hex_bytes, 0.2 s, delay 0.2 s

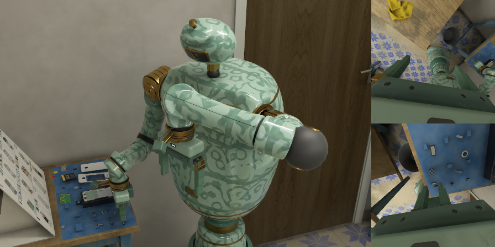R -231 1032 1316, 1 100 0, -29 0 96, 24. L -15 638 952, 0 100 0, -69 0 72, 110. Base. Camera 1074, 0 45 89, 100 1 0

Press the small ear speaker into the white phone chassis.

80180286D7F37FE7F8C82800800800800800800000800800800
